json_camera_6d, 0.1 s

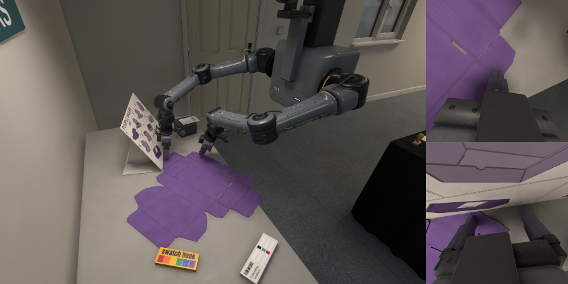R -258 56 1257, -10 84 54, -18 -55 82, 94. L -60 56 1234, -36 63 69, 7 -71 70, 0. Base. Camera 760, 2 -84 -55
{"right": {"position": [-0.258, 0.056, 1.257], "rotation": [-0.978, 0.015, -0.208, -0.182, -0.547, 0.817], "gripper": 0.094}, "left": {"position": [-0.060, 0.056, 1.234], "rotation": [-0.930, -0.300, -0.211, 0.073, -0.714, 0.696], "gripper": 0.000}, "base": [0.000, 0.000, 0.000]}

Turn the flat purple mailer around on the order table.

{"right": {"position": [-0.258, 0.056, 1.257], "rotation": [-0.978, 0.014, -0.208, -0.182, -0.547, 0.817], "gripper": 0.094}, "left": {"position": [-0.086, 0.051, 1.243], "rotation": [-0.882, -0.435, -0.184, 0.159, -0.641, 0.751], "gripper": 0.005}, "base": [0.000, 0.000, 0.000]}
